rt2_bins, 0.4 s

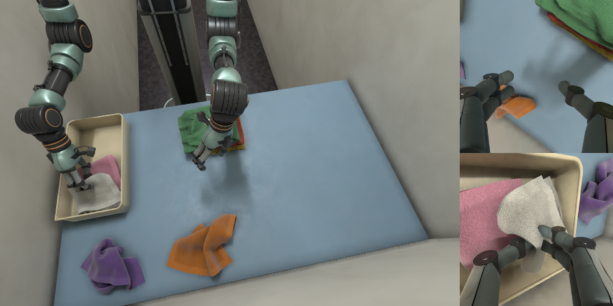R 584 -250 84, 48 8 -87, 87 9 49, 2, tips 0 -10 143, 12 9 146, -12 10 146. L 556 155 153, 20 -24 -95, -54 78 -31, 61, tips 0 39 146, 12 -38 147, -12 -38 147. Base. Camera 807 190 760, -40 3 -92, 8 100 0

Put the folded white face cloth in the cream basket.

0 111 126 122 127 131 128 255 128 128 128 128 128 128 128 128 128 128 128 128 128 128 128 133 128 128 128 128 128 128 128 128 128 128 128 128
